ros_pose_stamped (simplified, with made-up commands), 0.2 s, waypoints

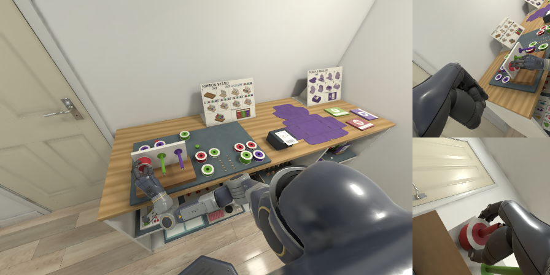R 554 -8 127, 97 -23 0, 11 49 87, 56, tips 15 12 124, 24 83 125, 6 83 125, -10 43 56, -22 41 51. L 438 344 348, 24 -35 -91, -52 74 -42, 0, tips 21 -44 80, 18 -47 124, 6 -44 74, -10 -40 66, -22 -39 60. Base. Head -33 42. Camera 104 -43 633, 62 -40 -67, -54 -84 0
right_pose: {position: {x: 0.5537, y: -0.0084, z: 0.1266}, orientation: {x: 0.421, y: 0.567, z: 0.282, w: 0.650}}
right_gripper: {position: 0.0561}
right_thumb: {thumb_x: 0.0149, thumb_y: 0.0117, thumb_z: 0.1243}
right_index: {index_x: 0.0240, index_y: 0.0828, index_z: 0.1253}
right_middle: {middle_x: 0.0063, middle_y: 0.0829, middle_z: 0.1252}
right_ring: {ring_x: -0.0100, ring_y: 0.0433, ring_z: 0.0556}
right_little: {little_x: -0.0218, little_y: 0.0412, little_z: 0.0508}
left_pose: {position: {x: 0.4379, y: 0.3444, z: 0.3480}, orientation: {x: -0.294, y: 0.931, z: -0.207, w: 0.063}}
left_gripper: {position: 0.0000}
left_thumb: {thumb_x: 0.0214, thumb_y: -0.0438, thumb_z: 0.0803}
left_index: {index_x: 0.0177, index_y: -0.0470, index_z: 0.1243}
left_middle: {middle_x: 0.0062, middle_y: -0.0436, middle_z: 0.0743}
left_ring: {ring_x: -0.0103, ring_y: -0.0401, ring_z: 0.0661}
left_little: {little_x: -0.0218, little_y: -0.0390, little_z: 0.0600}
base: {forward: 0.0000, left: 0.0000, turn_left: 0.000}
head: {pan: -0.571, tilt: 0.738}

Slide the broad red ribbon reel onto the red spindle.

right_pose: {position: {x: 0.5631, y: -0.0105, z: 0.1267}, orientation: {x: 0.421, y: 0.568, z: 0.282, w: 0.649}}
right_gripper: {position: 0.0416}
right_thumb: {thumb_x: 0.0165, thumb_y: 0.0328, thumb_z: 0.1213}
right_index: {index_x: 0.0228, index_y: 0.0719, index_z: 0.1245}
right_middle: {middle_x: 0.0063, middle_y: 0.0727, middle_z: 0.1233}
right_ring: {ring_x: -0.0103, ring_y: 0.0427, ring_z: 0.0557}
right_little: {little_x: -0.0211, little_y: 0.0408, little_z: 0.0512}
left_pose: {position: {x: 0.4378, y: 0.3443, z: 0.3481}, orientation: {x: -0.293, y: 0.931, z: -0.207, w: 0.063}}
left_thumb: {thumb_x: 0.0213, thumb_y: -0.0444, thumb_z: 0.0808}
left_index: {index_x: 0.0169, index_y: -0.0480, index_z: 0.1245}
left_middle: {middle_x: 0.0060, middle_y: -0.0433, middle_z: 0.0744}
left_ring: {ring_x: -0.0103, ring_y: -0.0402, ring_z: 0.0660}
left_little: {little_x: -0.0217, little_y: -0.0390, little_z: 0.0599}
base: {forward: 0.0000, left: -0.0001, turn_left: 0.001}
